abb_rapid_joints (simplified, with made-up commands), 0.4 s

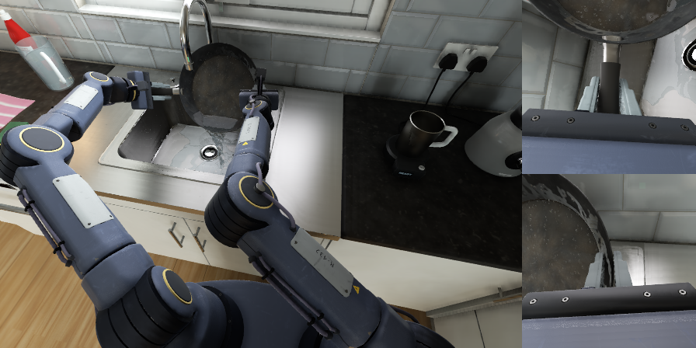R joints -63 89 -70 63 -50 -4 107, 725 160 132, 94 19 -30, 20 -98 2, 12. L joints 49 56 37 47 10 47 -144, 700 483 90, 75 -40 -53, -62 -15 -77, 26. Torso joints 536. Camera 46 18 630, 57 11 -81, 20 -98 0
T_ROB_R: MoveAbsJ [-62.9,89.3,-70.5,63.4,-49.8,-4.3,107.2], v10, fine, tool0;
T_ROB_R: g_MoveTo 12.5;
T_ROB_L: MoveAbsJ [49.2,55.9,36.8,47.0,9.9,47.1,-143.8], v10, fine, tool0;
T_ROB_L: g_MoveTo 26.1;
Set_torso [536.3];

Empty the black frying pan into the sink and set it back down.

T_ROB_R: MoveAbsJ [-66.4,109.9,-97.2,61.7,-31.7,-2.0,117.2], v300, fine, tool0;
T_ROB_R: g_MoveTo 0.0;
T_ROB_L: MoveAbsJ [53.4,63.4,48.6,42.5,15.0,45.3,-161.0], v150, fine, tool0;
T_ROB_L: g_MoveTo 0.6;
